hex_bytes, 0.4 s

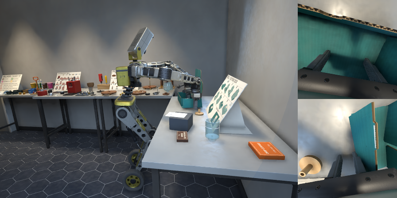R 335 398 1303, 0 100 0, 4 0 100, 29. L 333 403 1561, 0 100 0, 4 0 100, 91. Base. Camera 418, -1 23 97, 100 6 0

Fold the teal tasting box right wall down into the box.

7FC85571D6257F27FDBA38008008008008008002BF800800800
